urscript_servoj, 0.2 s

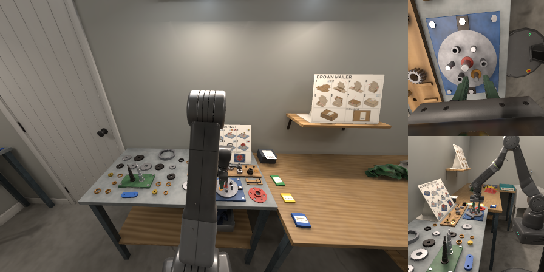R joints 13 38 98 0 44 84, 474 -162 917, 0 0 -100, -99 12 0, 32. Torso joints 484. Base. Camera -77 -9 1553, 87 -8 -48, -9 -100 0
servoj([0.2262, 0.6581, 1.7161, 0.0049, 0.7641, 1.4595])
rq_move(182)
set_torso([0.484])
set_base([0.000, 0.000, 0.0000])

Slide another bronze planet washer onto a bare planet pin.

servoj([0.1720, 0.6025, 1.6793, -0.0421, 0.8626, 1.4398])
rq_move(156)
